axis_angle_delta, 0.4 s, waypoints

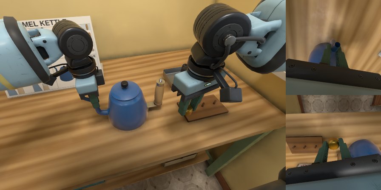R 416 -202 942, 0 1 -100, -22 98 1, 29. L 545 57 900, -1 0 -100, 100 6 -1, 14. Camera 218 -21 1232, 68 -18 -71, -25 -97 0

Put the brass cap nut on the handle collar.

right position: 6.6 1.7 4.3; rotation: -0.02 0.01 1.00 10.8; gripper: 0.0
left position: 0.0 0.0 0.0; rotation: 0.06 -0.91 0.42 0.1; gripper: 0.9
